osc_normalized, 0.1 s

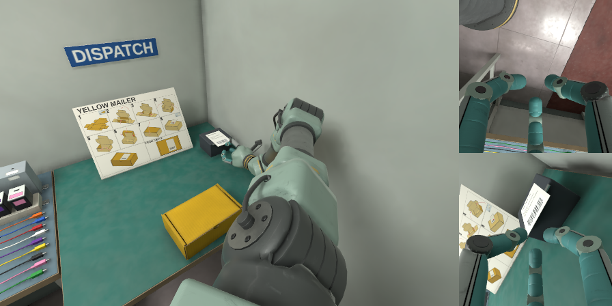R 319 -815 883, 77 -60 -22, -15 16 -98, 24, tips 0 -20 147, 17 10 147, -17 10 147. L 372 270 976, 3 0 -100, -17 98 -1, 28, tips 0 22 146, 19 -11 147, -19 -11 147. Base. Head -70 37. Camera 53 -84 1441, 27 -76 -60, -94 -34 0

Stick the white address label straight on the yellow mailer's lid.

[0.001, -0.009, -0.002, -0.008, -0.002, 0.007, 0.67, 0.000, 0.000, 0.000, 0.000, 0.000, 0.000, 0.000, 0.000, 0.000, 0.000, 0.000, 0.000, 0.000, 0.000, 0.000, 0.60, 0.000, 0.000, 0.000, 0.000, 0.000, 0.000, 0.000, 0.000, 0.000, 0.000, 0.000, 0.000, 0.000, 0.000]
